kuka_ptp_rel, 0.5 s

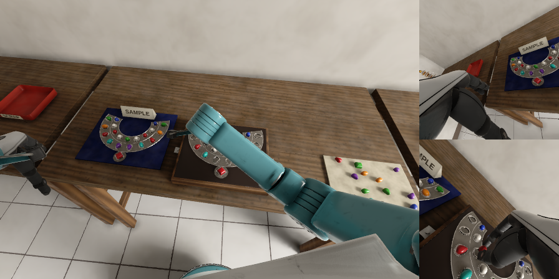R joints 32 5 -41 94 -11 -92 57, 514 -92 70, 1 -1 -100, 94 -34 2, 3, tips 15 33 125, 16 58 126, 6 44 72. L joints 53 70 -57 138 38 -90 81, 412 302 199, 2 1 -100, -94 -34 -2, 96, tips 15 12 123, 21 -106 124, 4 -106 125. Torso joints 366. Base. Head -12 53. Camera 121 -15 594, 59 -13 -80, -21 -98 0

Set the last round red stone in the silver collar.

R: PTP_REL {A1 -0.62, A2 -0.01, A3 -0.17, A4 -1.22, A5 -0.41, A6 1.61, A7 0.51}
R: GRIP(0.1)
